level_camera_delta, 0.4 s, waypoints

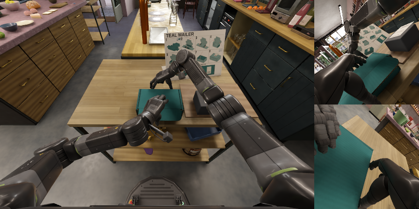R 29 486 520, 0 100 1, -100 0 8, 96, tips 13 -12 123, 22 106 124, 6 107 125, -10 40 66, -22 39 60. L 23 461 340, 21 86 46, -35 50 -79, 96, tips 17 18 121, 21 -106 124, 4 -107 125, -13 -106 122, -28 -104 102. Base. Head 0 49. Camera 1400, 0 77 64, 100 0 0

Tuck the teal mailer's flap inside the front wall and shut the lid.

R500502498499500500500t505499500i502500500m500500500r500501499l500500499 L498469531503500499499t496487504i501500500m500500500r500501500l500500501 B500500500 E501500
